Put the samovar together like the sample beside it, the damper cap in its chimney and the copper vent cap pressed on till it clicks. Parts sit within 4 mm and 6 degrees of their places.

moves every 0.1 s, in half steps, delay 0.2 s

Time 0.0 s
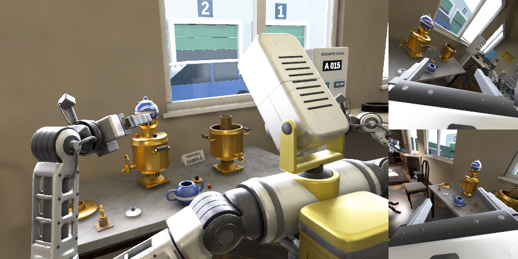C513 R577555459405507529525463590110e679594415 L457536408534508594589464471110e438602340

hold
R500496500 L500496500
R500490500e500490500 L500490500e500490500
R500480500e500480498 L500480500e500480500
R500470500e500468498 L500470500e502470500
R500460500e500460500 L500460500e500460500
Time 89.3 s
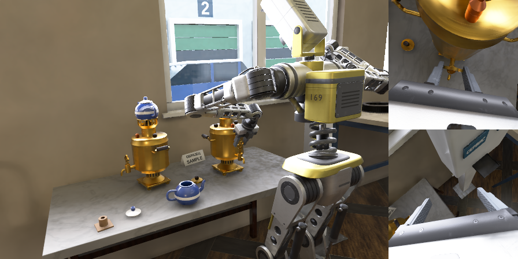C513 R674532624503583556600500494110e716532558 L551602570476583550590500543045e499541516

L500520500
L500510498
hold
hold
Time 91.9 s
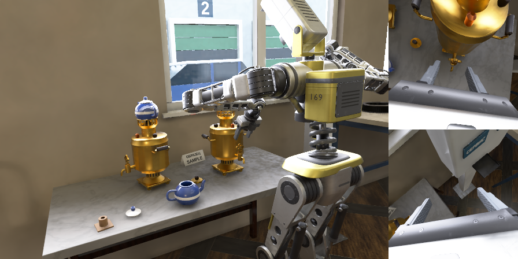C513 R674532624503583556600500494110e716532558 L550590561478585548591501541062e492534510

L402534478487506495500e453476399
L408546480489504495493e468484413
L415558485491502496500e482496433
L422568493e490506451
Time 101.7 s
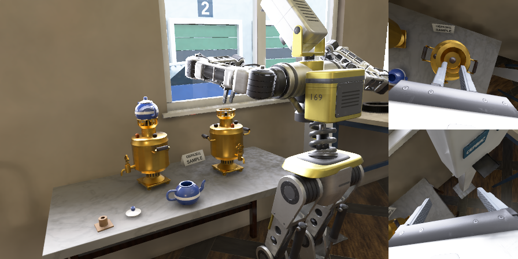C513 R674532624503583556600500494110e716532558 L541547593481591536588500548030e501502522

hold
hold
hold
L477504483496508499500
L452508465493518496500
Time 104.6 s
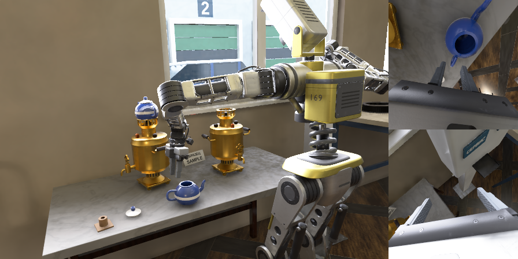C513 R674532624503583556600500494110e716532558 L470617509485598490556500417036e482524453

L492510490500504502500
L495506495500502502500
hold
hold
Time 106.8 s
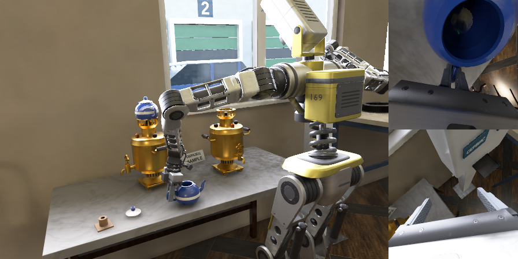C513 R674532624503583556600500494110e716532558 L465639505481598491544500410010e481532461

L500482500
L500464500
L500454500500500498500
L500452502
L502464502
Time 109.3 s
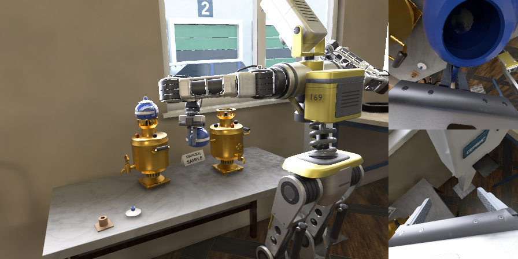C513 R674532624503583556600500494110e716532558 L494583536495598479596499473010e479520478

L539446545500462500500
L538450543500462500500e512474548
L538452543502462500500e511476541
L538452543502462500500
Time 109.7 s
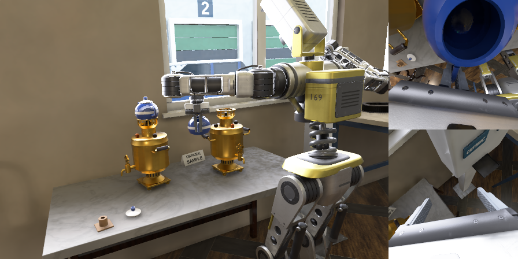C513 R674532624503583556600500494110e716532558 L503572546501597478600499501010e481515489

L536454543502462498500
L536458543502462500500
L536458543502464500500
L536462543502464500500
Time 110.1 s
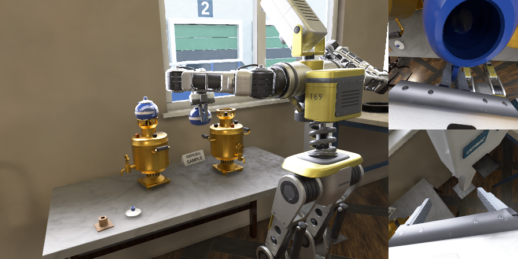C513 R674532624503583556600500494110e716532558 L510562555507598479595499530010e484512498

L534464542502462500500
L534466540502462500500
L534468540502462500500
L534470540502462500500
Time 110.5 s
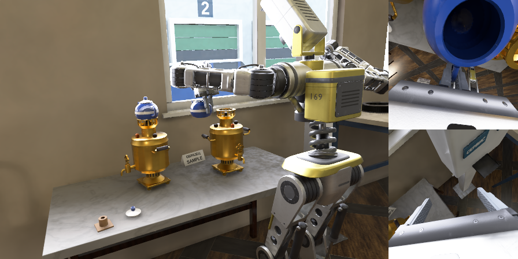C513 R674532624503583556600500494110e716532558 L518555564513598482583499555010e488509506

L534472540500464500500
L534474540500464500500
L534476540502462500500
L534478540502462500500
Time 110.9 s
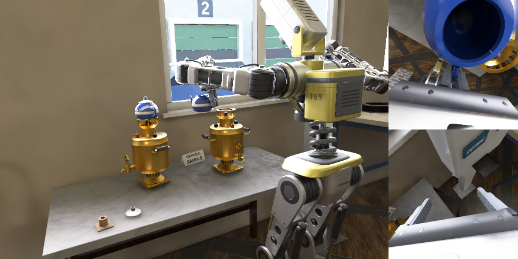C513 R674532624503583556600500494110e716532558 L525549573518597485565500576010e493506513

L535482538502462500500
L535484538502462500500
L535486538502464502500
L535488538500464502500
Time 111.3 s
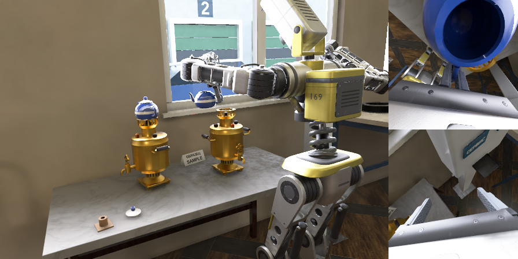C513 R674532624503583556600500494110e716532558 L533545582522597492540499592010e498503519

L537490537500462502500
L537494537502462500500
L537496537502462502500
L537498537500462502500
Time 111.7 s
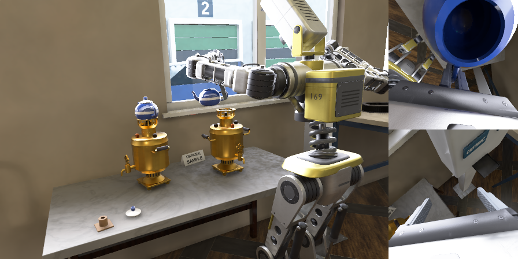C513 R674532624503583556600500494110e716532558 L541543590523597498513499599010e504502524

L539500537500464502500
L539502535502464502500
L539504535502462502500
L540506533500464500500e536490520
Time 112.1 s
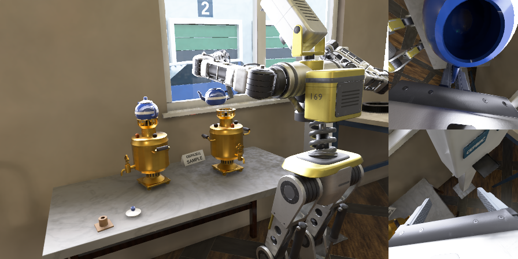C513 R674532624503583556600500494110e716532558 L549544598522597504485500599010e511501530

L536508531500468500500
L526506522502476502500
L517504514500484502500
L508502508
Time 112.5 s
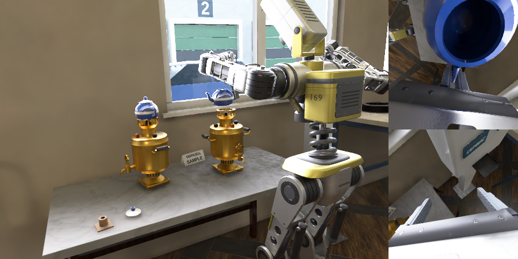C513 R674532624503583556600500494110e716532558 L556546605521597509462499593010e517499534

L503500503500496502500
L502500500
hold
hold
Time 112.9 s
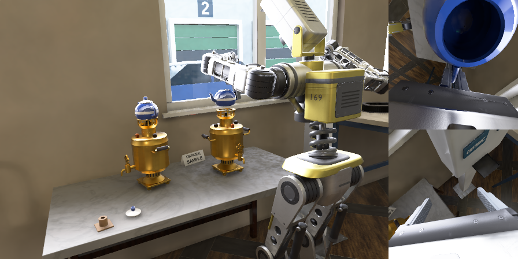C513 R674532624503583556600500494110e716532558 L558546606520597510458499591010e518499534

hold
L498498498498500502500
hold
L500498500
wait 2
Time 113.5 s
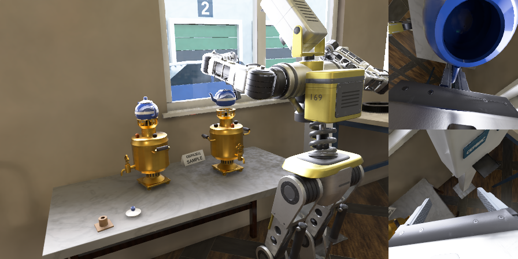C513 R674532624503583556600500494110e716532558 L558546606520597509458500591010e519500535

hold
L500510500
L500522500
L500526498
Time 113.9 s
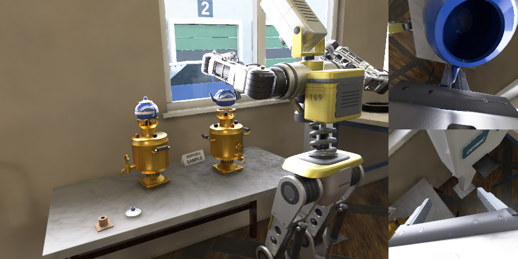C513 R674532624503583556600500494110e716532558 L558547606520597510458500591010e519500535

L500522498500500502500
L500518498
L500514500
hold
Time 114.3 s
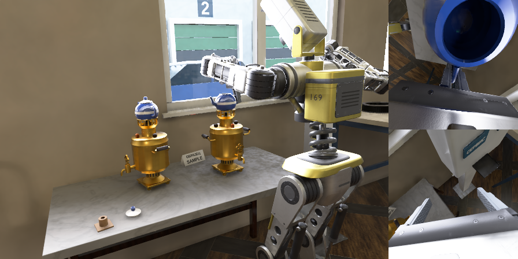C513 R674532624503583556600500494110e716532558 L558552606520598509458500591010e518502535

L500500500500500502500
hold
hold
L500500500500500498526
hold
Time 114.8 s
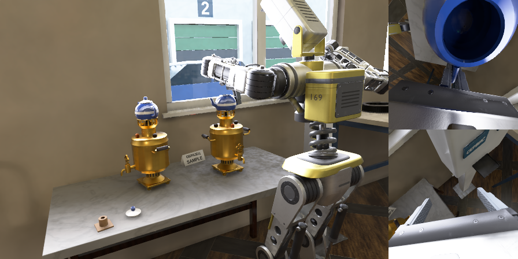C513 R674532624503583556600500494110e716532558 L558553606519598509458500591010e518503535

L500502500500500500500
hold
L500488500
L498468500
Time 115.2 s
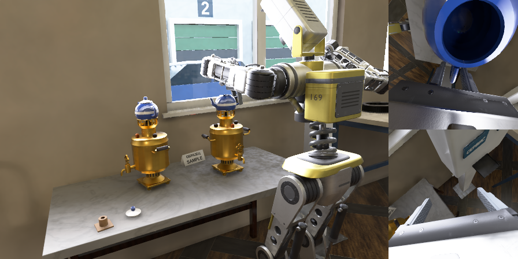C513 R674532624503583556600500494110e716532558 L558553606520598509458500591036e518503535

L498446500
L498434498
L498436498
L498448500
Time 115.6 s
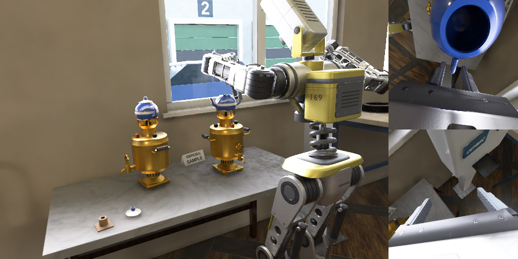C513 R674532624503583556600500494110e716532558 L557543606520598509458500591036e520498535

L498462500
L500476500
L500488500
L500494500
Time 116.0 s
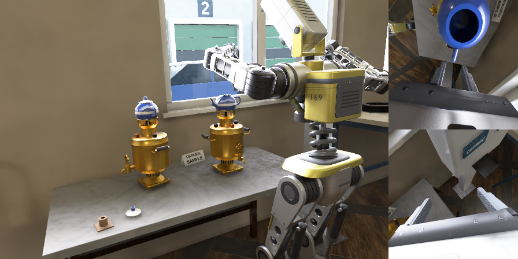C513 R674532624503583556600500494110e716532558 L557534606520598509458500591036e522494534

L498496500
hold
hold
hold
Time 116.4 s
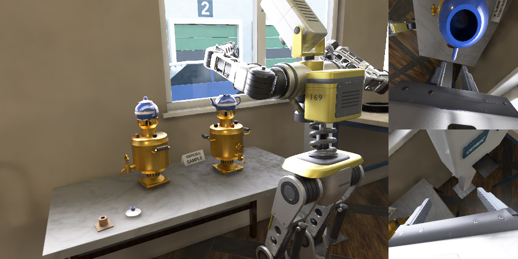C513 R674532624503583556600500494110e716532558 L557533606520598509458500591036e522494534

L497494475500500502500
L493488447499498504500
L485482421496498507500
L478482403496498509500
L474484396494496509500
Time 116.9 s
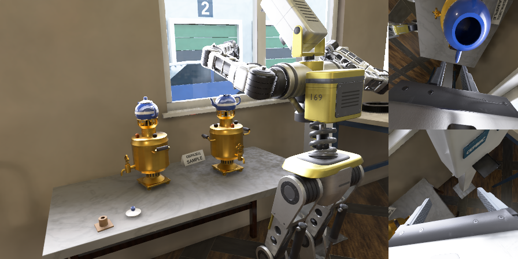C513 R674532624503583556600500494110e716532558 L556532598517598509457499590036e514491528

L466490394494496511500
L457498398493498513500
L450506401491498512500
L443514407491498512500
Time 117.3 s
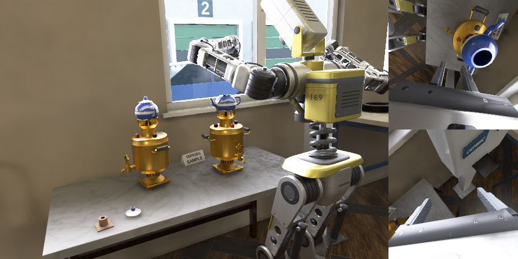C513 R674532624503583556600500494110e716532558 L550529576509599506455499589036e501487514

L433522414491498514500
L427530421491498514500
L424538428491498514500
L422546436491500514500
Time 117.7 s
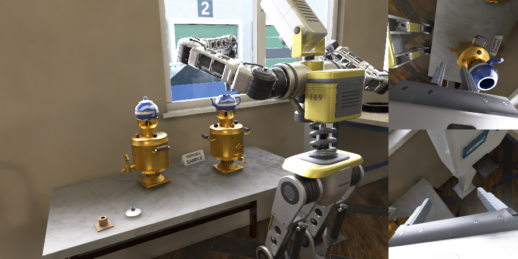C513 R674532624503583556600501494110e716532558 L537532556499600501454499589036e491489499

L421552442493500513500
L419556447493500513500
L421558452493500513500e478532442
L422560456493500513500e483530445
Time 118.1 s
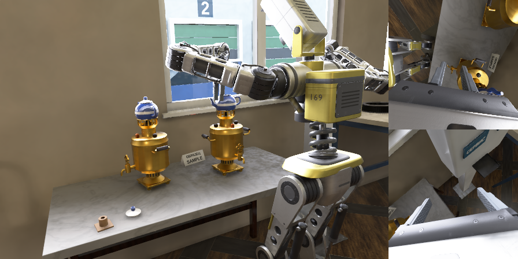C513 R674532624503583556600501494110e716532558 L520543542490599495453499588036e484496485

L421562460493500513503
L420566462493500513500
L422566462493502513500
L424568463493502513500
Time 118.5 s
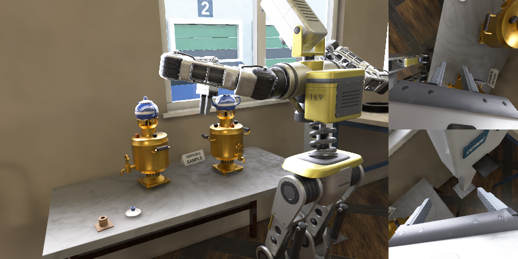C513 R674532624503583556600500494110e716532558 L503556533481598490453500588039e480504473

L426568465495502511500
L426570465495502511500
L426570465495502511500
L426572465495502511500
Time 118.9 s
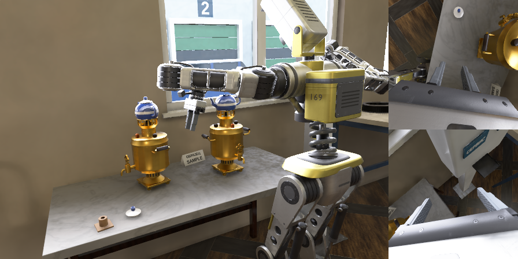C513 R674532624503583556600500494110e716532558 L487571525473595486455500589039e480512463

L428572466495502511500
L430572466495502511500e504512482
L430572464495502511500
L430572464495502511500
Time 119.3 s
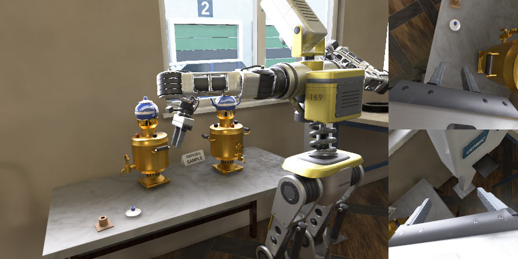C513 R674532624503583556600500494110e716532558 L471587517465592483456500590039e480516457

L432574463496502509500
L432574463496502509500
L435574461496502509500
L435574461498504510500e501528506
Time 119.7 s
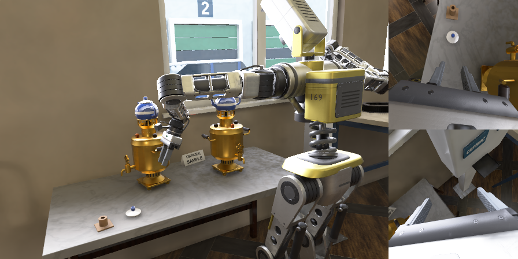C513 R674532624503583556600500494110e716532558 L456603508458588480457500590039e480520457

L437574460498504510500e500530508
L443566463498502510500e500530516
L453554471498502508500e500522520
L468540477499502506500
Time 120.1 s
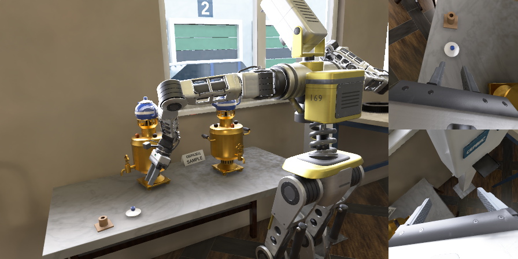C513 R674532624503583556600500494110e716532558 L442619499451585478459500591039e480525459

L480524487
L489512494500500502500
L497506497
hold
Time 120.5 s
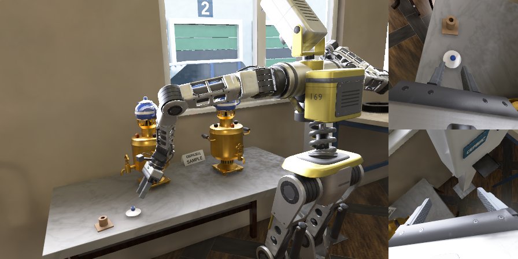C513 R674532624503583556600500494110e716532558 L436627495448583478460500592039e480528462

L500500500
hold
hold
L487518495
L476536489
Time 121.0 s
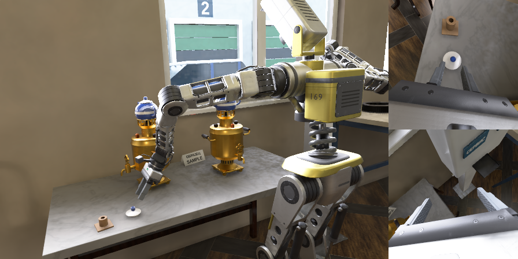C513 R674532624503583556600500494110e716532558 L435627495448582478460500592039e480528462

L470544485
L472542488
L479532491e506524511
L489518495
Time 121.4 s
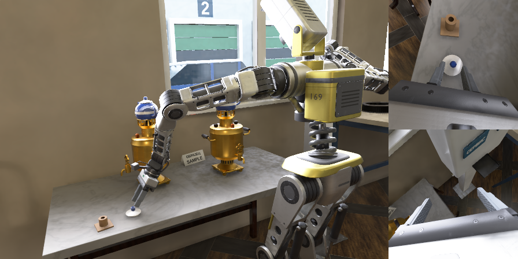C513 R674532624503583556600500494110e716532558 L430636492448582477460500592039e481533467

L495508497
hold
hold
L500500500498500500461
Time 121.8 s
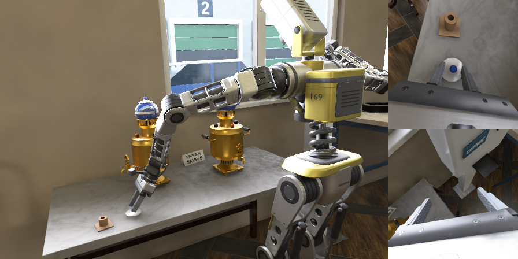C513 R674532624503583556600500494110e716532558 L428639491448582478460500592039e481536468

hold
hold
hold
L500496500
L500480500
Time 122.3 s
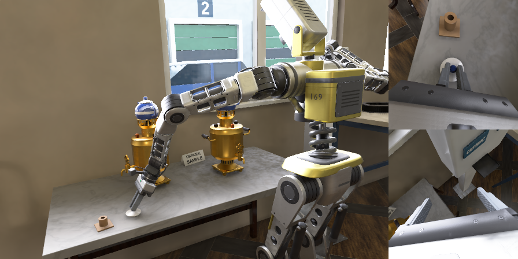C513 R674532624503583556600500494110e716532558 L428639491448582477460500592017e481536468

L500464500
L500458500
L500458500
L500468500
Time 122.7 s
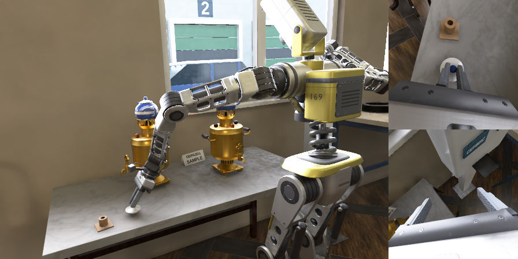C513 R674532624503583556600500494110e716532558 L428632491448582477460500592017e481532464

L500480500
L500490500
hold
hold
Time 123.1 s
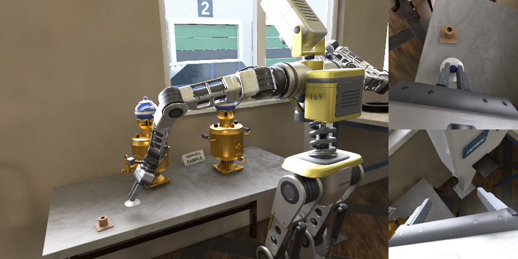C513 R674532624503583556600500494110e716532558 L428627491448582477460500592017e481529461

hold
L515486514500504500500
L533470528500508500500
L548454541500510500500
L559444550500512500500
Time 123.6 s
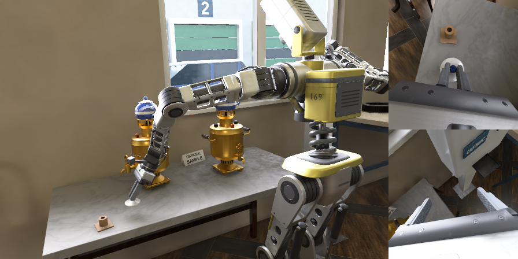C513 R674532624503583556600500494110e716532558 L430625493448582478462500592017e481528459

L566438555500514500500
L568436556500514500500
L566436555500514500500
L564436555500514500500
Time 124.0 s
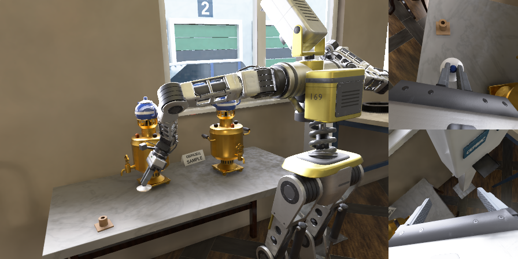C513 R674532624503583556600500494110e716532558 L443613504446582483471500596017e481524456

L566434555500516500500e495484511
L566434553500516500500e495484521
L564432553500516500500
L564432553500518500500
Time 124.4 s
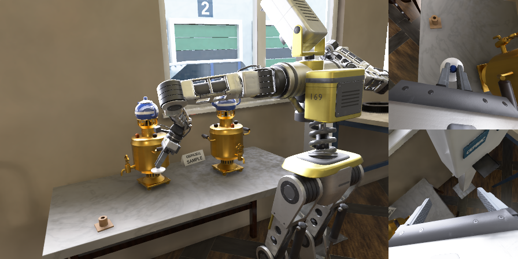C513 R674532624503583556600500494110e716532558 L457598517444582490482500598017e480521458

L564432553500518500500
L562430553500518500500
L563430551498520500500
L563428551498522500500e498472545
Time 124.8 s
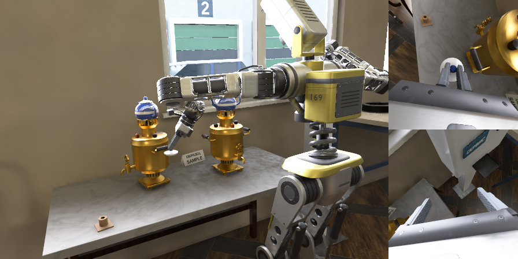C513 R674532624503583556600500494110e716532558 L471584528443582497495500600017e479519465

L563428551500522500500e500468547
L561426550500522500500e503468550
L561426550500524500500e507470553
L563426551500526500500e509466551
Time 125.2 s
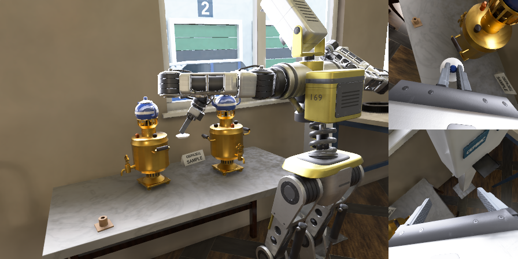C513 R674532624503583556600500494110e716532558 L485568539443582506511500599017e479513476

L563426551500526500500e513462552
L563426551500528500500e516460549
L564426553500532498500
L564428553500534500500
